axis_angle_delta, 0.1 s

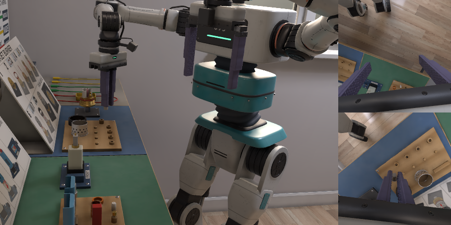R 440 -197 947, 1 0 -100, 97 25 1, 14. L 439 221 1125, 0 0 -100, 0 100 0, 128. Base. Camera 1123 788 1323, -67 -68 -32, -73 68 8

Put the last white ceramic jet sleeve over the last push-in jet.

right position: -1.1 -4.8 2.0; rotation: -0.32 0.94 -0.07 0.5; gripper: 0.0
left position: 0.0 0.0 0.0
